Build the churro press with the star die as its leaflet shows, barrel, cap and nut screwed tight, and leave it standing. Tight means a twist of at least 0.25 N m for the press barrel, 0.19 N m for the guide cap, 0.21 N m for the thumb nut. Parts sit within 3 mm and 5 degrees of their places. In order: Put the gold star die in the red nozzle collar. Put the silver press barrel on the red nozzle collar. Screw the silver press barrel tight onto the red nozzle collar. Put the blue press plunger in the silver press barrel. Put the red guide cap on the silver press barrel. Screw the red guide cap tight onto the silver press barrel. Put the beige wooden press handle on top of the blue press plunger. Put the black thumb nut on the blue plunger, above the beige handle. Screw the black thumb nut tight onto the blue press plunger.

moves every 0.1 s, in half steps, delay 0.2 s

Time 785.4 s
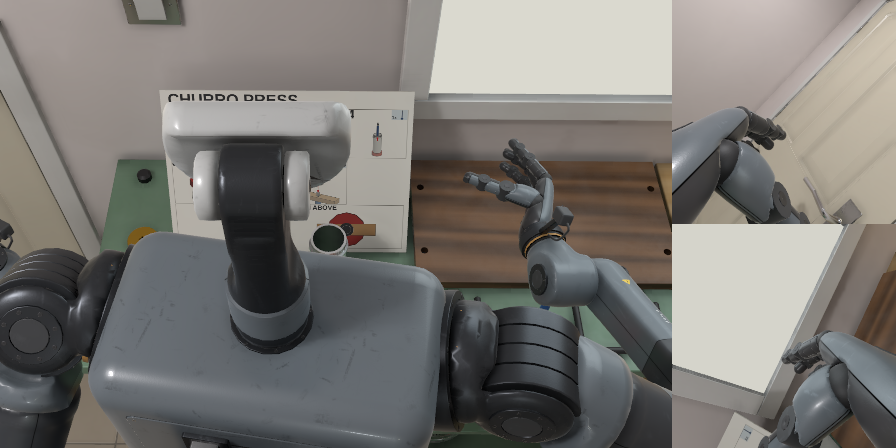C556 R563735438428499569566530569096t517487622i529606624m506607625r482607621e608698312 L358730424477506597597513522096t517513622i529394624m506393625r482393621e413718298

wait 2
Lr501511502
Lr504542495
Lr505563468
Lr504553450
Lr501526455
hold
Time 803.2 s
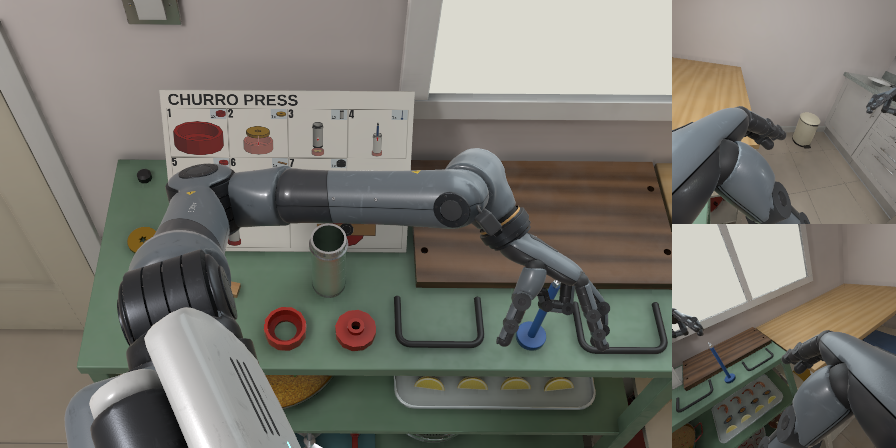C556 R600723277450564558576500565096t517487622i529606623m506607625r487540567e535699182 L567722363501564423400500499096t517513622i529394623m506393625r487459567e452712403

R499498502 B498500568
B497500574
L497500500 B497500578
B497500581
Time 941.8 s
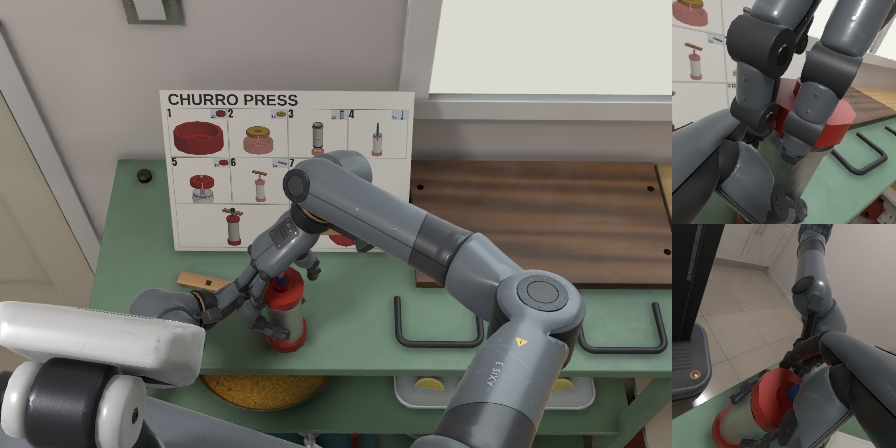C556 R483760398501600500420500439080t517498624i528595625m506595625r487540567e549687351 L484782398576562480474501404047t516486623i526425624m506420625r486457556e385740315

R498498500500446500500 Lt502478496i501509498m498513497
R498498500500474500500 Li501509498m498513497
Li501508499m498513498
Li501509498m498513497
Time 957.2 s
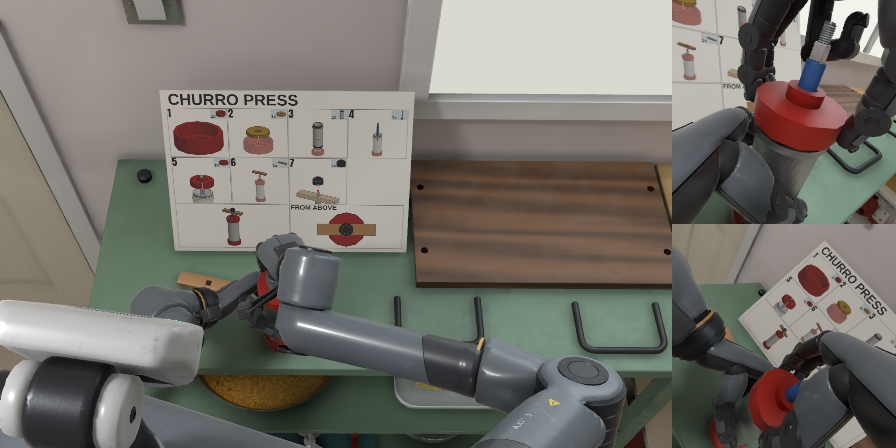C556 R481761398500600500464500593062t516508624i527586625m506586625r486542557e568702329 L485782398576561477471501404045t516487624i526428624m506422625r486457556e384739318

Rt503526497i499488499m500489498 Lt500502500i500496500m500497500
Rt503530496i499486499m500488498 Lt501507500i501489500m500493500r500501502
Rt503532495i499485499m500487498 Lt501513499i502484500m500488499r500502507
Rt503533495 Lt501516500i502481500m500485499r500502506
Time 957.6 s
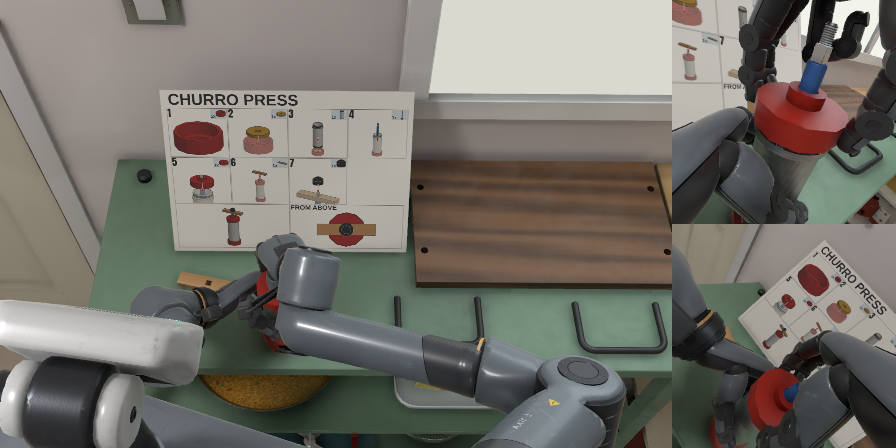C556 R481761398500600500464500593062t518507624i527586625m506585624r486543556e568702329 L485782398576561478471501404051t516489624i526424624m506419625r486457556e384739318

Lt500515500i501485501m500484500r500502510
Rt503532495 Lt500508500i501491500m500490500r500501509
Li501495500r500500510
hold
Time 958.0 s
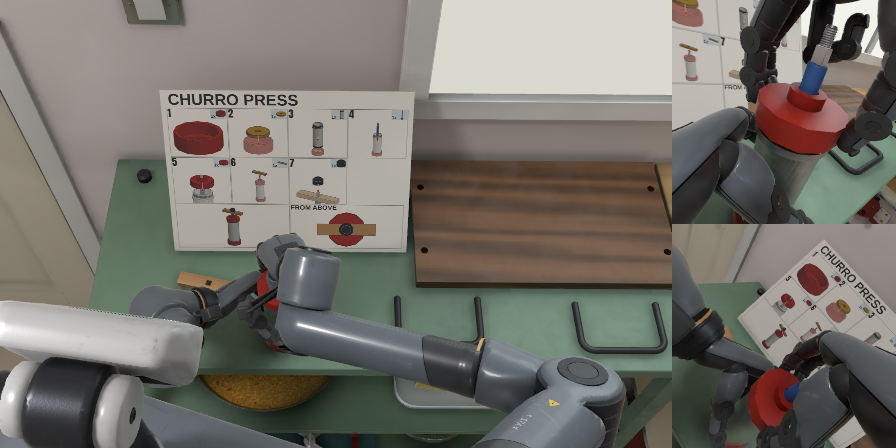C556 R481761398500600500465500594062t517508624i527586625m506585624r486543556e568702329 L485782398576561478471501404088t517507623i528403625m506402625r487460564e384739317

hold
Lr500499504
Rt503531495
hold
Lr500499503
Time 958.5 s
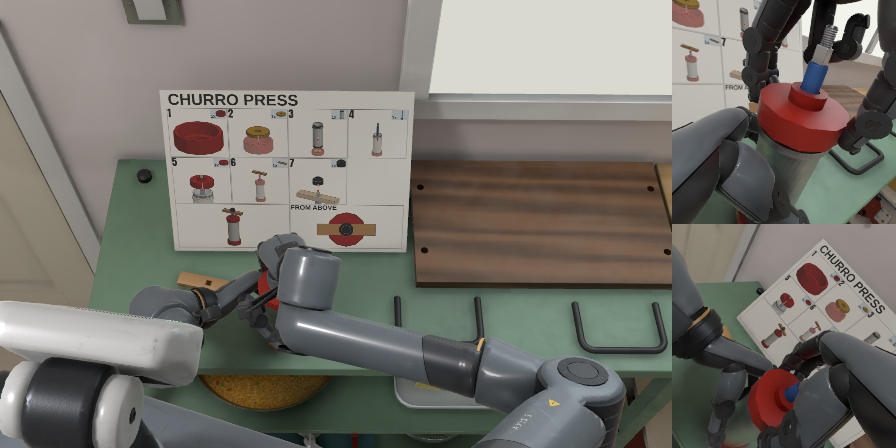C556 R481761398500600500465500594062t516508624i527586625m506585624r486543556e568702329 L485782398576561478472501404092t517508623i528399625m506399625r487461569e384739317

Lr500499502
Rt504529496i499486499m500487498
Ri499487499m500488498
Rt503528496 Lr500499501
hold
R500500500500500500500 Lr500499500
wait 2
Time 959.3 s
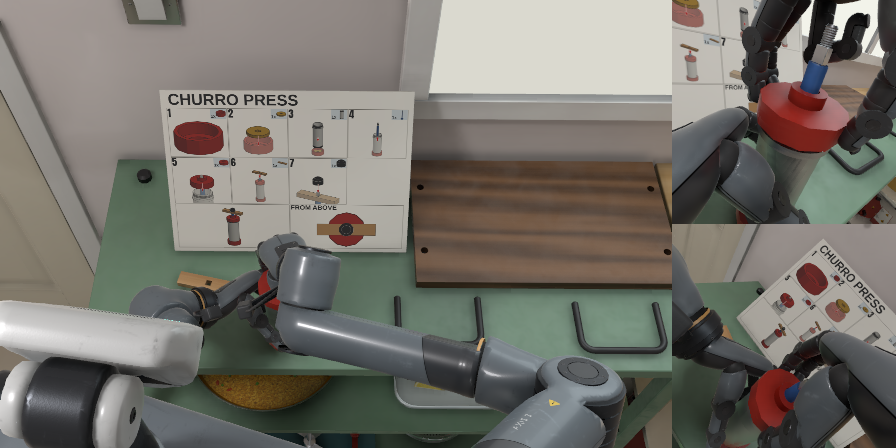C556 R481761398500600500465500594062t516508624i527586625m506585624r486543556e568702329 L485782398576561478472501404092t517508623i528400625m506399625r487460568e385739317

Lr500501500
Rt503526497i499488499m500489498
Rt501513500i500494500m500495500 L492500501
R496498499t500499500i500501500m500500501 L476498504r500500499
R495498497m500501500 L461496510
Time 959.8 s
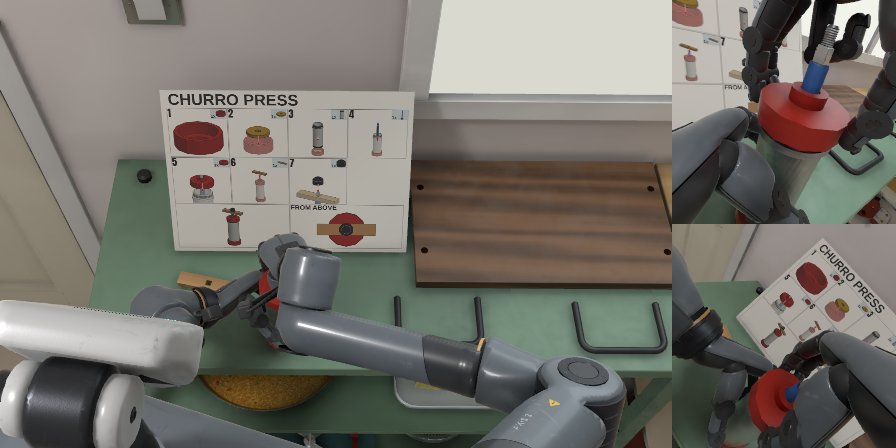C556 R481761398500600500465500594062t516507624i527586625m506586624r486543556e568702329 L485782398576561478471501404092t517508623i528400625m506399625r487460568e384739318

R496498499t500499500i500502500m500502500 L454494514
Rt500499500i500502500m500502500 L453492512
R500496500t500497500i500503500m500503500 L455488511
R500484498t501491500i501508500m500509500r500498504 L458482515
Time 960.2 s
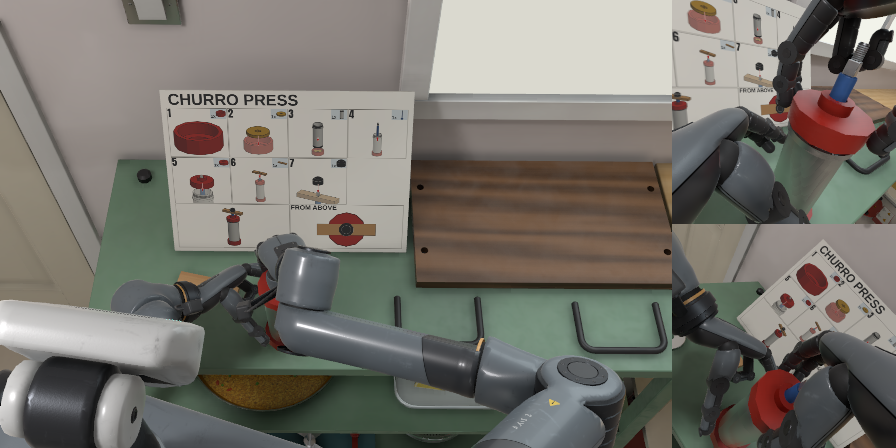C556 R481760398500600500465500594068t516504624i527588625m506588625r486543556e568702329 L476781400576561478471501404092t517508623i528400625m506399625r487460567e376735319

R500466500t501488499i501510500m500511499r500499505 L456476517
R500450500t501492500m500508500r500499505 L459482521504500510500
R500442500t501497500r500499506 L465496524506498527500
R504436497t500501500m500501500 L472506525509498541500
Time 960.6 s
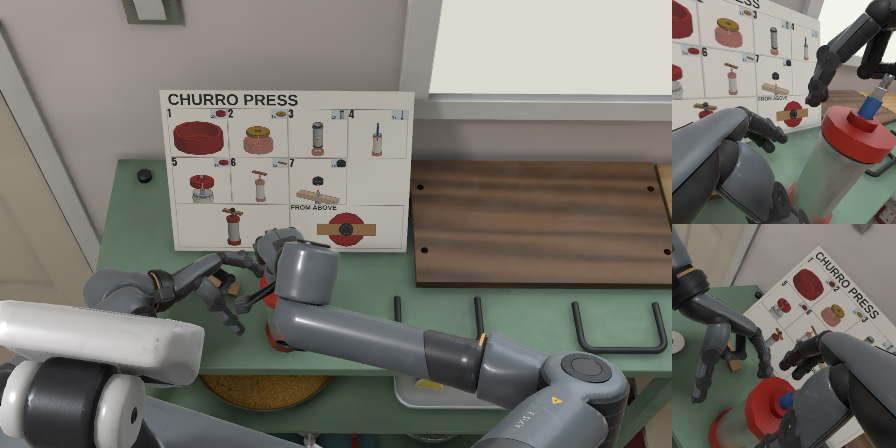C556 R481754398500600500465500594088t516493623i528598625m506598624r487542561e569700330 L466777404574564479471501404092t517508623i528400625m506399625r487460567e369730322

R509434494r500499504e517464503 L474510527512498549500
R530450487498510512500t500501500e532474474 L476514528514498550500
R559482476495526529500e555498426 L475518530515498552500
R585508464493536544500e566510384 L474518529513498553500
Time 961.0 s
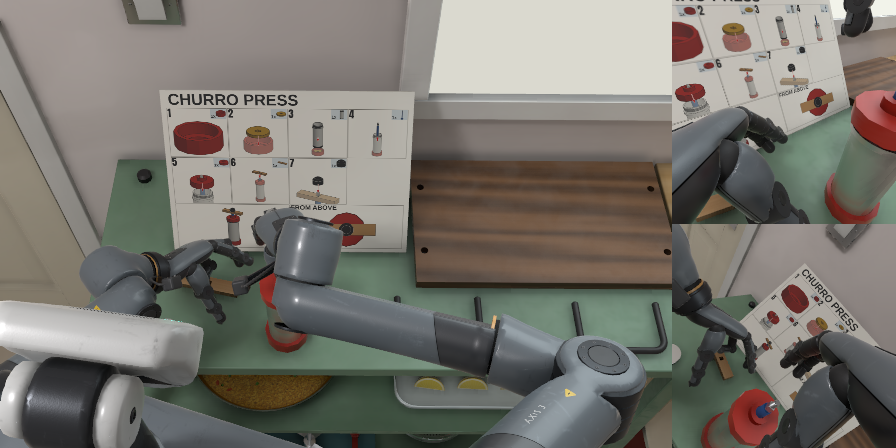C556 R483741397497600500468499595088t517494623i528599625m506599625r487540566e573693329 L459780410549586486473500404092t517508623i528400625m506399625r487460567e373733323

R600520455492542550500 L478518526513498553500
R608526452494546552500 L483516521514498548500
R605532450500546553500 L486514516511498543500
R599534451504544552500 L484518515507498529500
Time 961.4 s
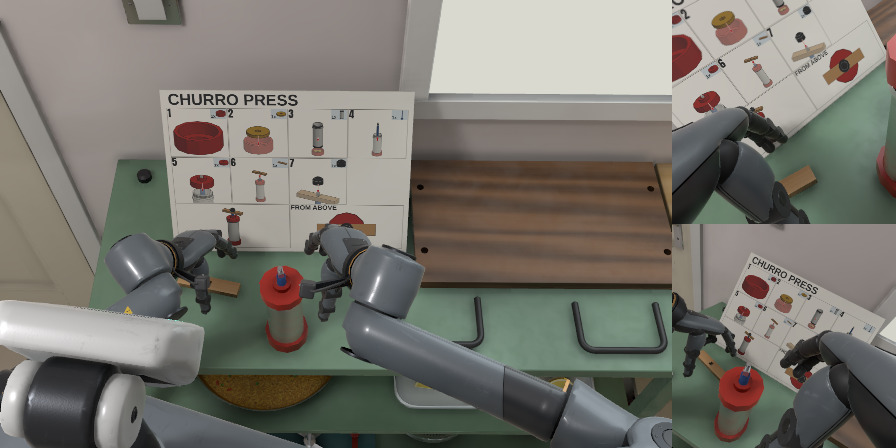C556 R503743389462592501499498600088t517495623i528599625m506599625r487540566e587694300 L453784416513599495475499403092t517508623i528400625m506399625r487460567e379735329

R595534452508542549500e500482362 L482522515
R586534456509538543500e485496381 L484528513
R567530461508530535500 L491532508
R548524472504522526500 L498526502
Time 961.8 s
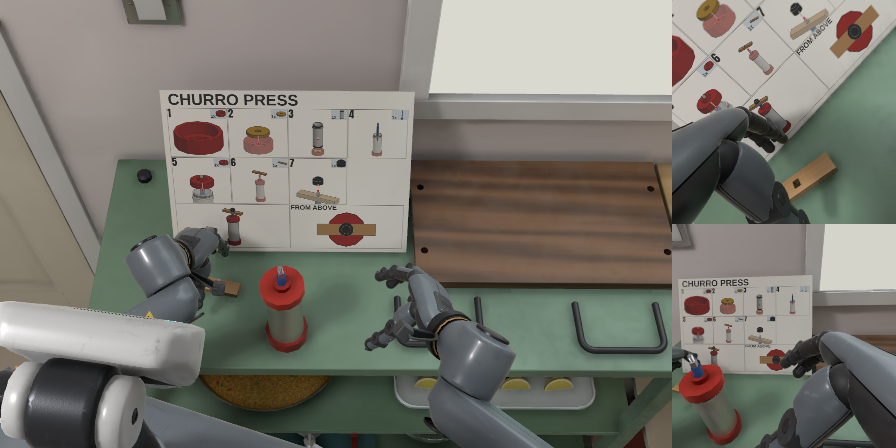C556 R522749380435573521530499595088t517495623i528599625m506599625r487540566e588692270 L449789420500600498476498403092t517508623i528400625m506399625r487460567e381736331

R524514486 L500512500
hold
R500502502 L500502500
hold
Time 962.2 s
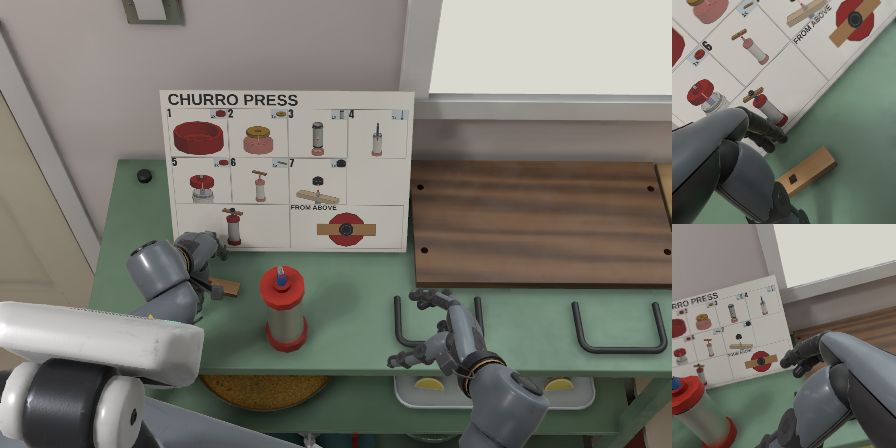C556 R529751376429565529539501592088t517495623i528599625m506599625r487540566e584695260 L448792420500600498476499403092t517508623i528400625m506399625r487460567e381736331

hold
L500500500t500497500i500502500m500502500
L500500502502498502500t500491500i499507500m500508500
L501502506504498501500t500487500i499511500m500512500
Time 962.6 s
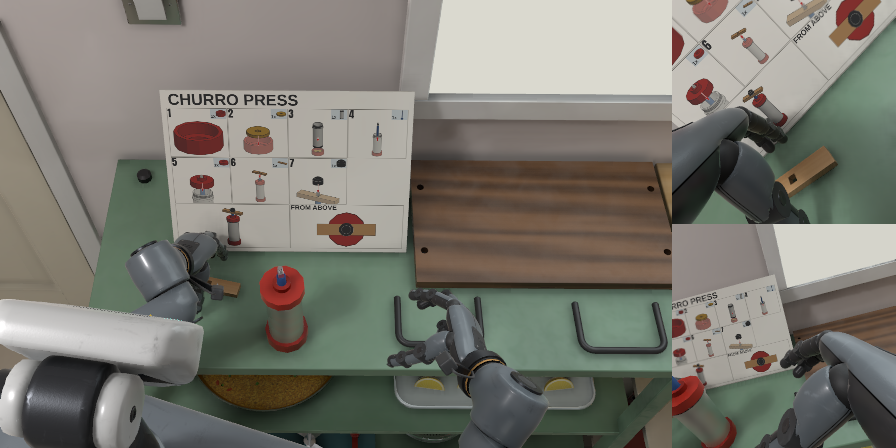C556 R529752376429565529539501592088t517495623i528599625m506599625r487540566e584695260 L448793420500600498476499403091t517507623i528400625m506399625r487460567e381736331

L499506504t500488500i499510500m500512500
L500510500t500488500i499510500m500512500
L500512498t500494500i499510500m500511500
L500510500t500494500i499508500m500505500
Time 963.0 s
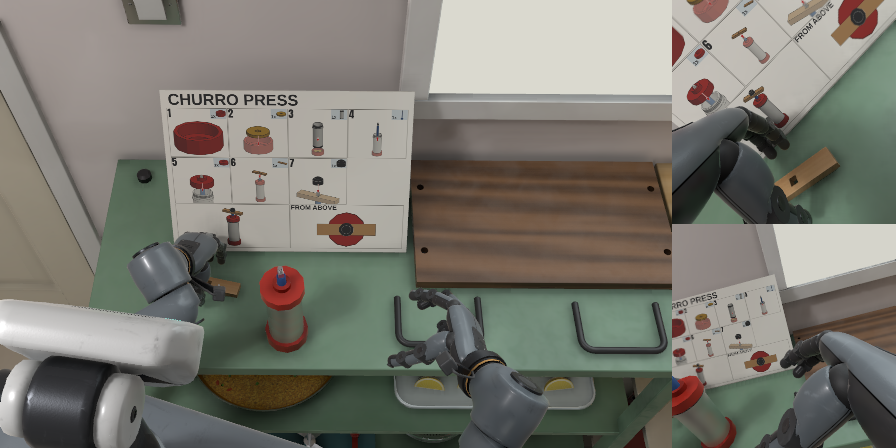C556 R529752376429565529539501592088t517495623i528599625m506599625r487540566e584695260 L448794421500600500477500403064t517493624i527413625m506413625r487460567e382736331

L500510500t500496500i500503500m500504500
L500512500i500502500
L500512500i500502500
L500510500t500490499i499507499m500506499r500500498
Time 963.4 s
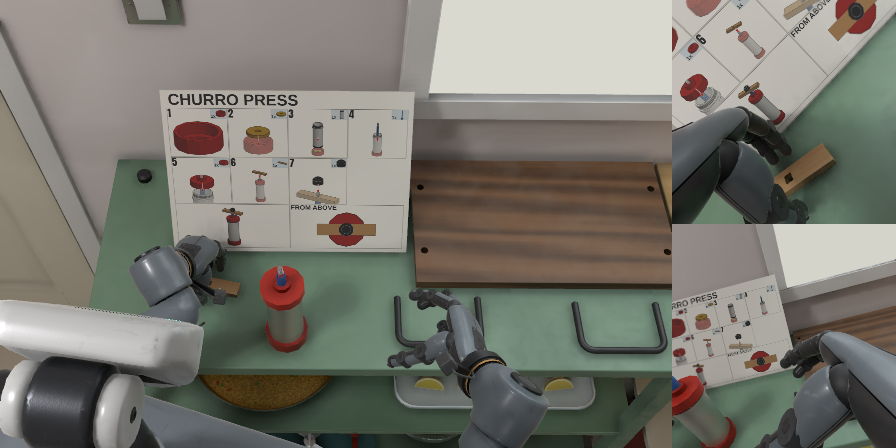C556 R529752376429565529539501592088t517495623i528599625m506599625r487540566e584695260 L449796421500600500477500403051t517487624i527420625m506420625r487460567e383737330

L498510500t500499500i500501500m500501500r500500501
L498510500i500499500m500499500r500500501
L500500500i500497500r500500501
L500500498t500504500i500496500
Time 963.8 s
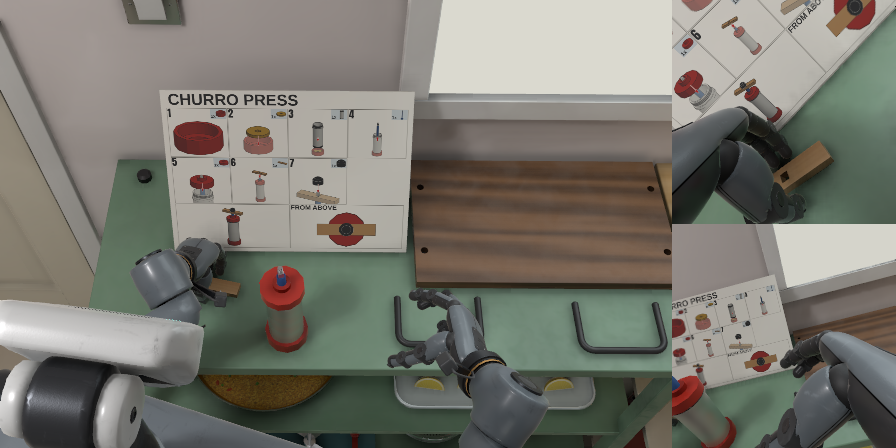C556 R529752376429565529539501592088t517495623i528599625m506599625r487540566e584695260 L449798421500600501477501403043t517482623i526424625m506423625r487460567e383737330

hold
Li500499500
hold
hold
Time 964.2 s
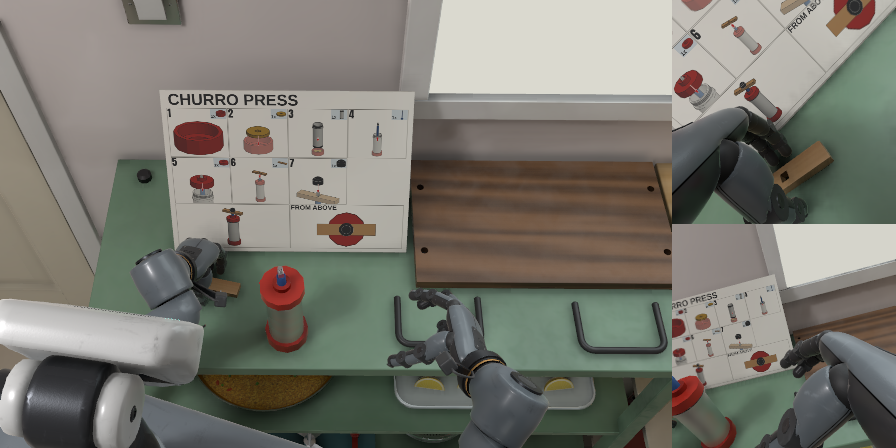C556 R529752376429565529539501592088t517495623i528599625m506599625r487540566e584695260 L449798421500600500477500403049t517486623i527421625m506421625r487460567e383737330

L500498500t500497500i500503500m500503500
L500496500t500491500i499508500m500508500
L500496498498498500500t500488500i499512500m500512500
Lt500489500i499512500m500512500
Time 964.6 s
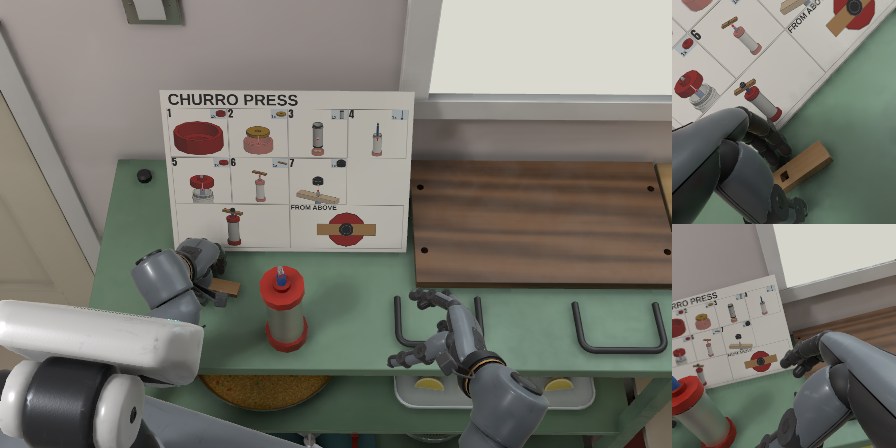C556 R529752376429565529539501592088t517495623i528599625m506599625r487540566e584695260 L449797421500600500477500403043t517483623i526423625m506424625r487460567e383737330

L500500500500500500500t500490500i499512500m500511500
Lt500492500i499506500m500505500
Lt500502500i500501500m500501500
Lt501495498i500503498m500503498r500500499
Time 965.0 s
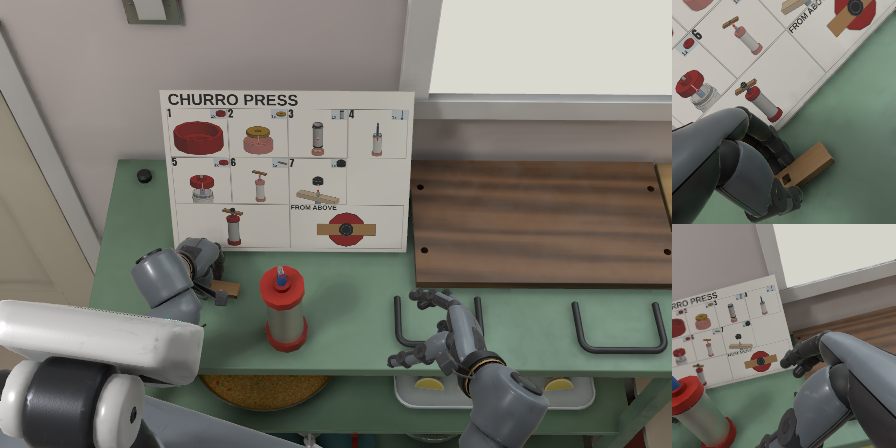C556 R529752376429565529539501592088t517495623i528599625m506599625r487540566e584695260 L449797421500600500478500403021t517473624i525435625m506436625r487460567e383737330

Lt501488496i500507497m500506497r500500497
Lt502482495i499508498m500508497
Li499508498r500500497
Li499509498m500508497r500500497
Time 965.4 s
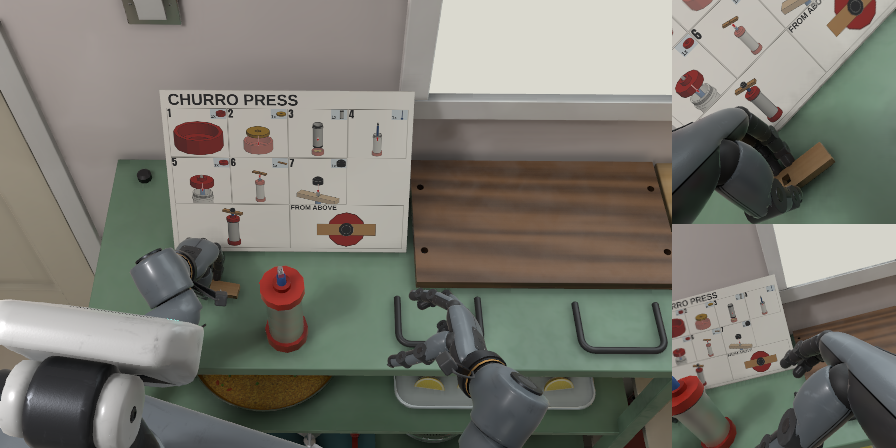C556 R529752376429565529539501592088t517495623i528599625m506599625r487540566e584695260 L449797421500600500478500403020t517472623i525436624m506437624r487460565e383737330

Lr500500497
Lr500500497
Lr500500497
hold
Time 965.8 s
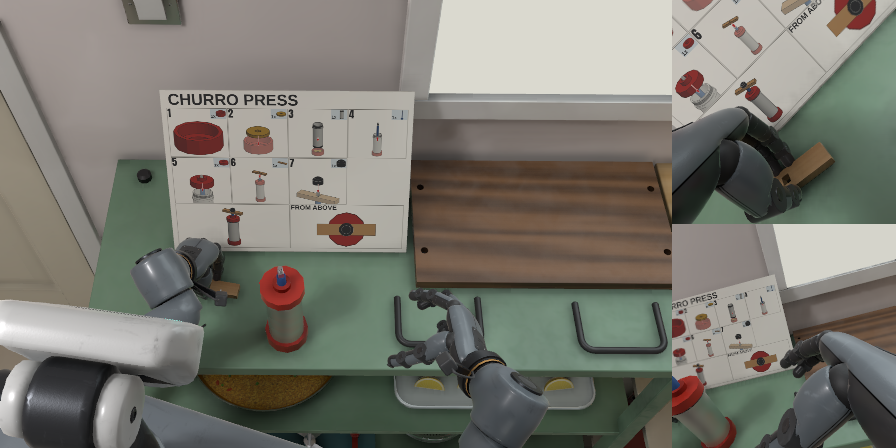C556 R529752376429565529539501592088t517495623i528599625m506599625r487540566e584695260 L449797421500600500478500403019t517472623i525436625m506437624r487460561e383737330

Lr500499497
hold
hold
L502466500r500499499
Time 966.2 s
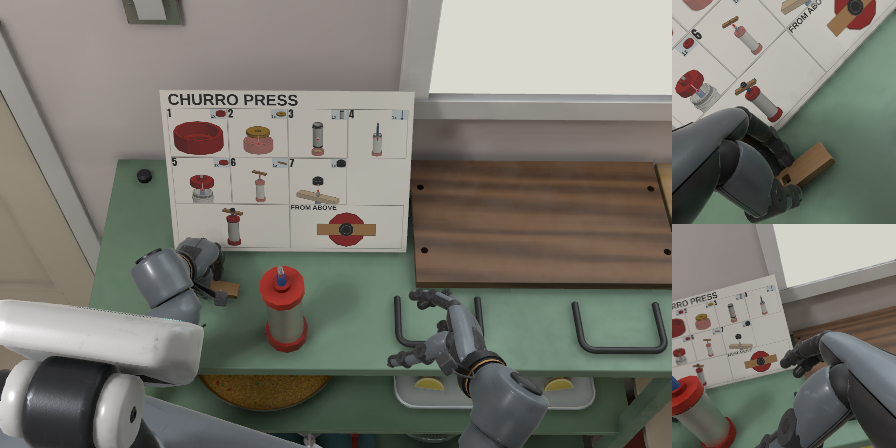C556 R529752376429565529539501592088t517495623i528599625m506599625r487540566e584695260 L449797421500600500478500403019t517472623i525436625m506437624r487459558e383737330

L504430497500504500500
L511402494500520500500
L516388489500538500500
L520378489500546500500
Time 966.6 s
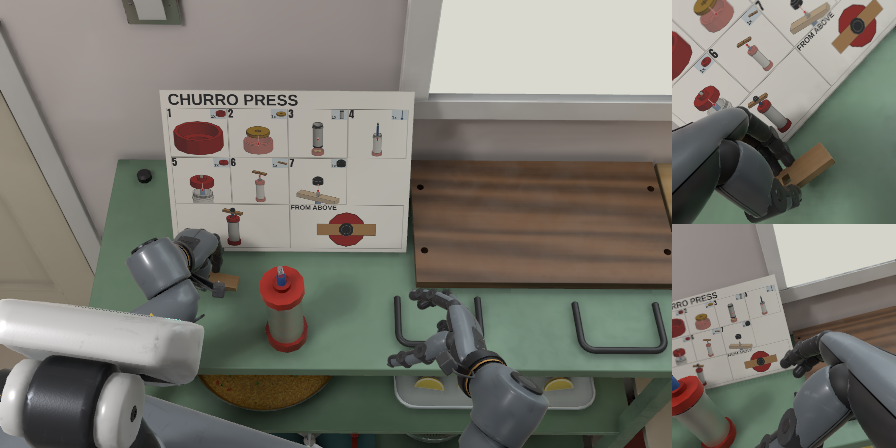C556 R529752376429565529539501592088t517495623i528599625m506599625r487540566e584695260 L450784420500600500471500404019t517472623i525436625m506437624r487458557e380735332

L524376486498548500500e454450554
L526374486498548500500
L528376483498548498500
L539380475498552498500
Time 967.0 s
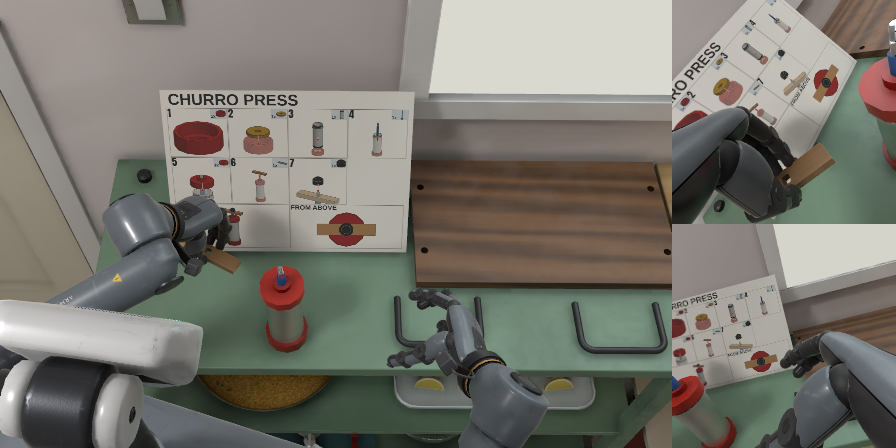C556 R529752376429565529539501592088t517495623i528599625m506599625r487540566e584695260 L454758417499600501440500420019t517472623i525436625m506437624r487458557e370725342

L553394465498556500500
L575426451500556500500
L592460440498554498500
L590484441498548498500
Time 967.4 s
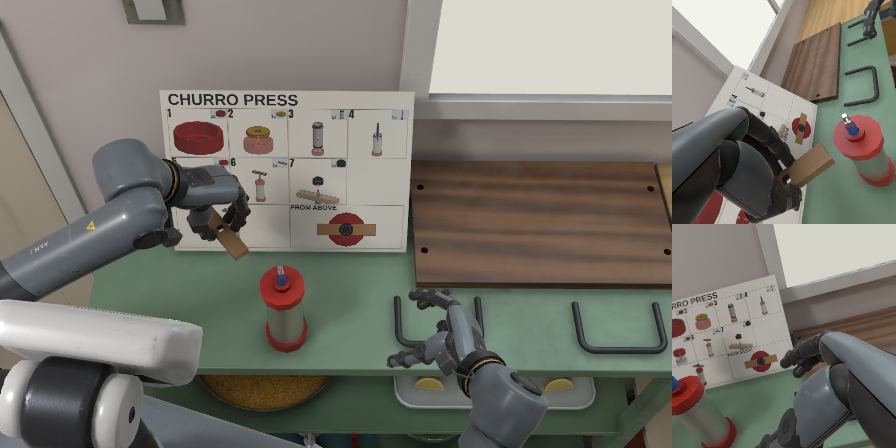C556 R528752376430565529539501592088t517495623i528599625m506599625r487540566e584695260 L466737409499600501414500450019t517472623i525436625m506437624r487458557e371717355

L575502451500538498500
L547522468500522500500
L523532482
L509524492
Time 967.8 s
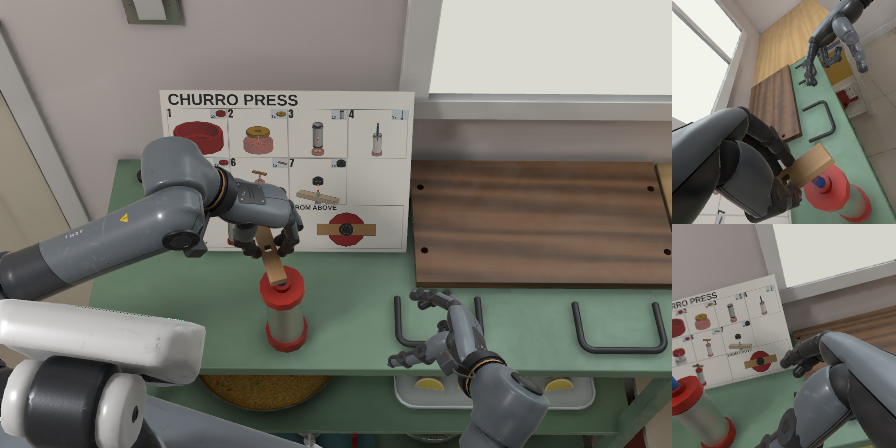C556 R529752376429565529539501592088t517495623i528599625m506599625r487540566e584695260 L482737398499600501403499476019t517472623i525436625m506437624r487458557e379718363

hold
L500500500
hold
hold
L502500498
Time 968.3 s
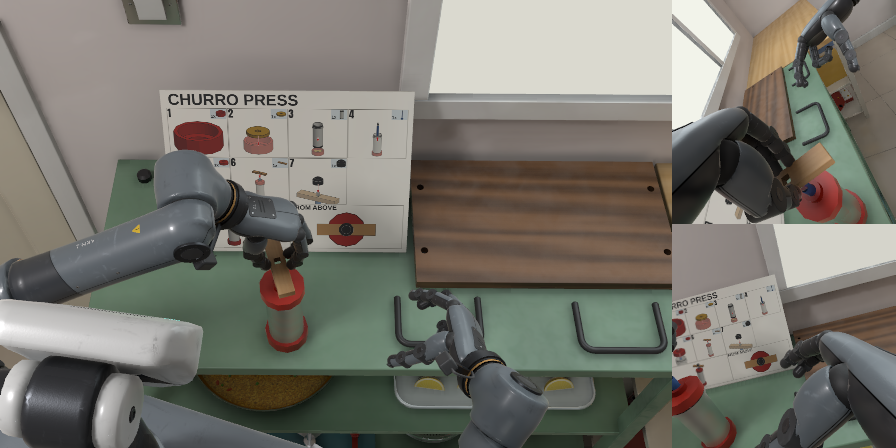C556 R529752376429565529539501592088t517495623i528599625m506599625r487540566e584695260 L483740397499600500403500476019t517472623i525436625m506437624r487458557e380719362

L504500497
L504504497
L502508500
L500510500
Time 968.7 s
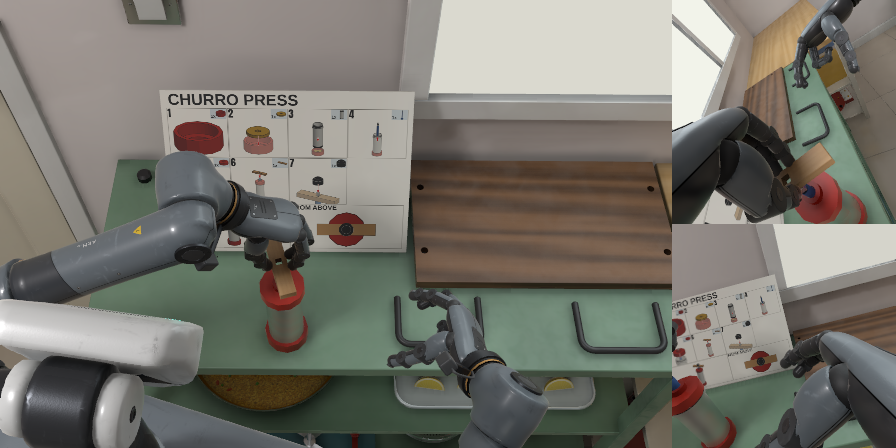C556 R529752376429565529539501592088t517495623i528599625m506599625r487540566e584695260 L483740397500600500403500476019t517472623i525436625m506437624r487458557e380719362

L500510500
L500510500
L500510500
L500510500
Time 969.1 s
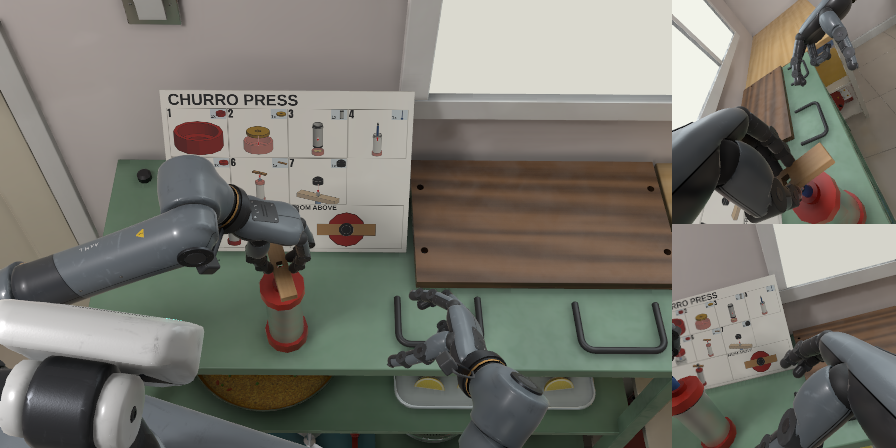C556 R529752376429565529539501592088t517495623i528599625m506599625r487540566e584695260 L483742397500600500403500476019t517472623i525436625m506437624r487458557e380720361

L500510500
L498510498
L498510498
L500510500
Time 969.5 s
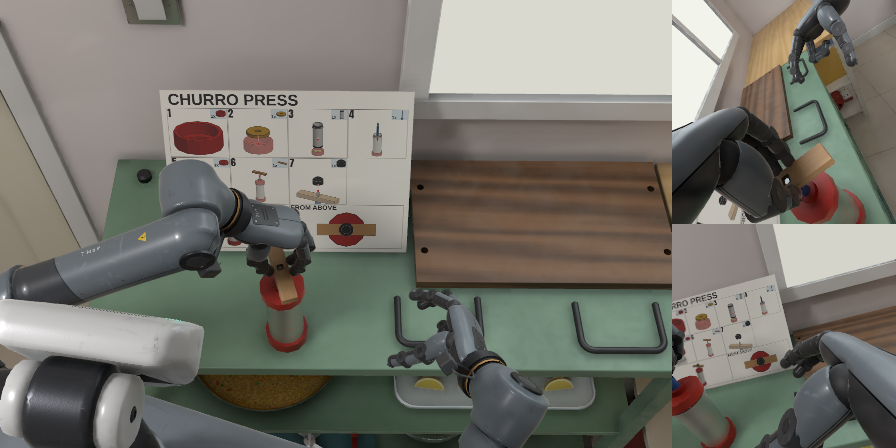C556 R529752376429565529539501592088t517495623i528599625m506599625r487540566e584695260 L483745397500600500403500476019t517472623i525436625m506437624r487458557e380720360

L500510500
L500510500
L500510500
hold
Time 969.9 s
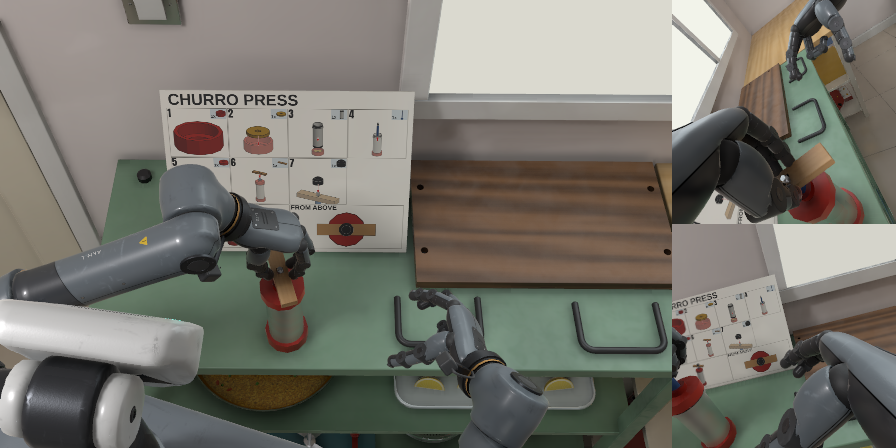C556 R529752376429565529539501592088t517495623i528599625m506599625r487540566e584695260 L483747397500600500403500476019t517472623i525436625m506437624r487458557e380721359

hold
hold
Lt500491498i500505499m500504499
Lt499500500i500501500m500501500
L500498500t500501500i500499500m500499500
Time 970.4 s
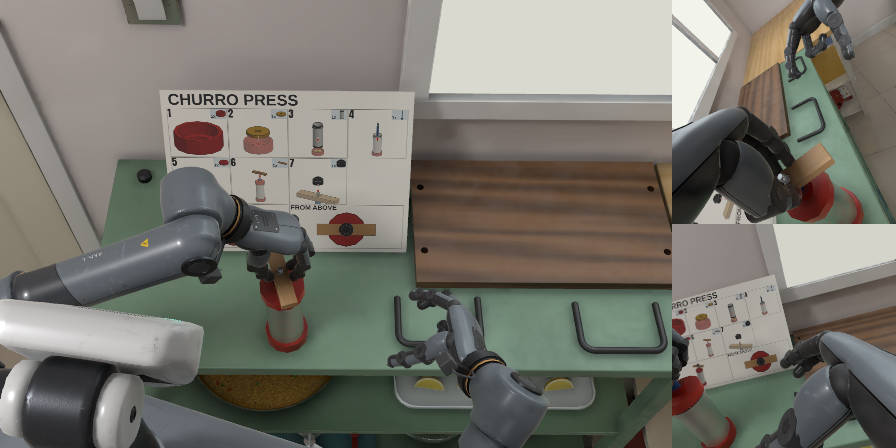C556 R529752376429565529539501592088t517495623i528599625m506599625r487540566e584695260 L483748397500600500403500476019t517472623i525436625m506437624r487458557e380721359

Lt500501500i500498500m500498500
Lt501501500i500497500m500498500
Lt501502500i500497500m500497500
Lt500507500i501493500m500493500r500501504
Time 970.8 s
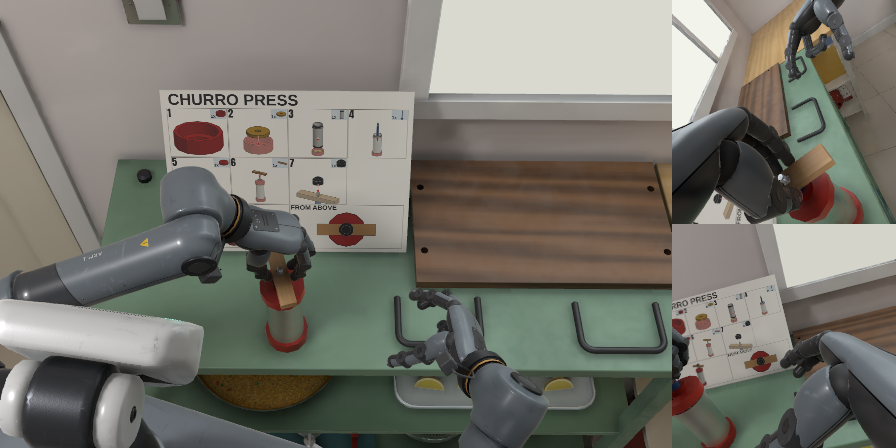C556 R529752376429565529539501592088t517495623i528599625m506599625r487540566e584695260 L483747397500600500403500476024t516474623i525434625m506435625r487458557e380721359

Lt500505500r500502506
Lm500495500r500502506
Lr500501506
Lr500500504
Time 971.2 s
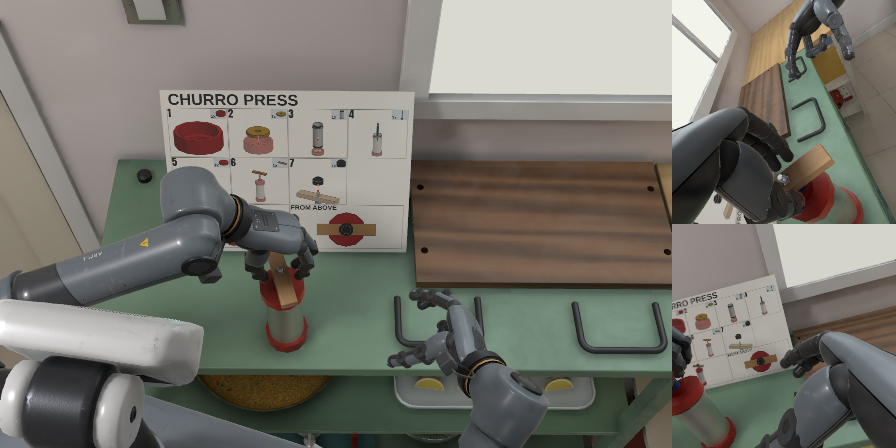C556 R529752376429565529539501592088t517495623i528599625m506599625r487540566e584695260 L483747397500600500403500476035t517479623i526427625m506428625r487460562e380721359

hold
hold
Lr500500501
L500486500
L500462500
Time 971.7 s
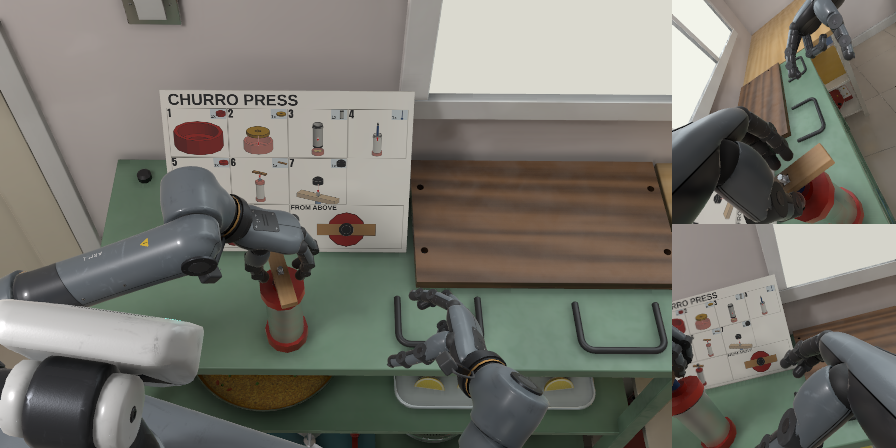C556 R529752376429565529539501592088t517495623i528599625m506599625r487540566e584695260 L483747397500600500403500476036t517480623i526427625m506427625r487460566e380721359

L485452507500498500500
L457458521500490500500
L429478536500482500500
L406504546498472500500
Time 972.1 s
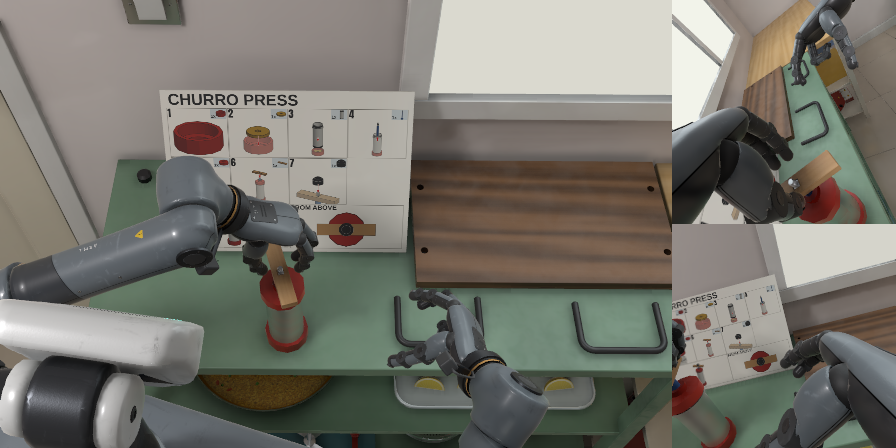C556 R529752376429565529539501592088t517495623i528599625m506599625r487540566e584695260 L481740398500600501403500474036t517480623i526427625m506427625r487460567e377718360

L395524552498468500500e442494443
L394534556500468500500
L398538557502468500500
L404544558500468502500
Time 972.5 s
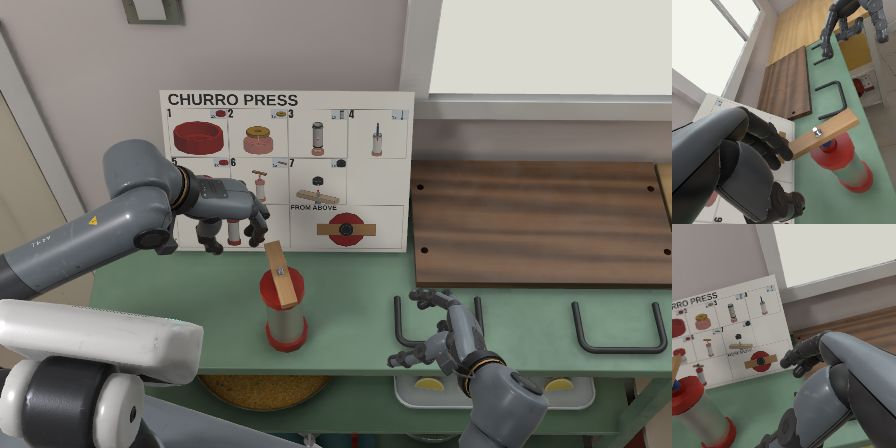C556 R528752376429565529539501592088t517495623i528599625m506599625r487540566e584695260 L460741408500600500411500455036t517480623i526427625m506427625r487460567e365716349

L406550560500466502500
L411554563502466500500
L413558565502466500500
L417560564500464502500
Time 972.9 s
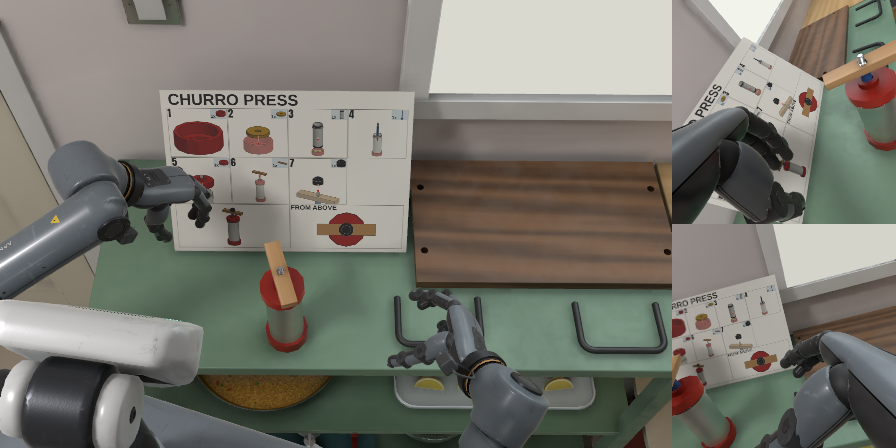C556 R529752376429565529539501592088t517495623i528599625m506599625r487540566e584695260 L439752421500600500425500434036t517480623i526427625m506427625r487460567e360715341

L424562569500464502500
L435566575500464502500
L449570583502466500500
L462570591502468500500
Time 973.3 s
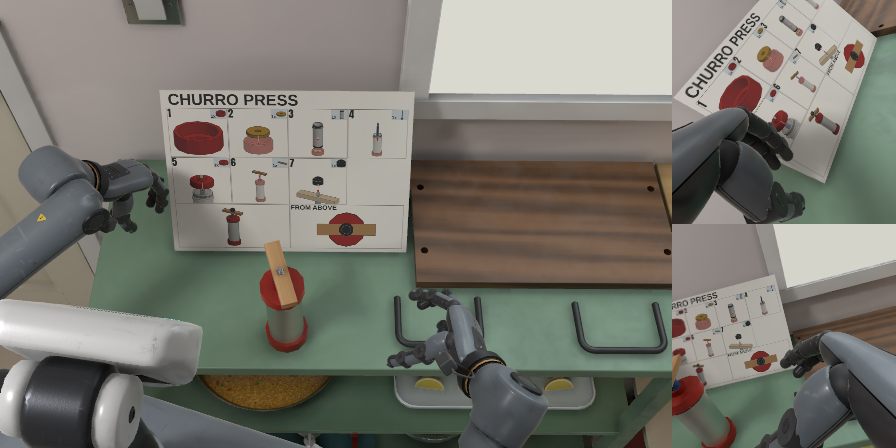C556 R529752376430565529539501592088t517495623i528599625m506599625r487540566e584695260 L422765436500600499445499417036t517480623i526427625m506427625r487460567e363719341

L474566591502468502500
L485558583502470502500
L493546570502478502500
L499534557
